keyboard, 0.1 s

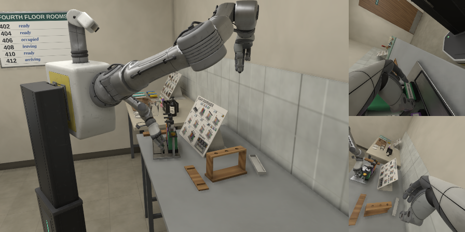R 257 152 1115, -1 100 0, 23 0 97, 32, tips 15 26 134, 26 74 135, 7 75 136, -11 44 71. L -89 657 1508, 50 87 0, -12 6 99, 29, tips 13 -18 134, 17 -79 135, 7 -49 68, -11 -47 60. Base. Camera 1550, -1 30 96, 100 3 0

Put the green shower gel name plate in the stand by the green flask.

L> x15 thumb -1 7 1 index -1 -7 2
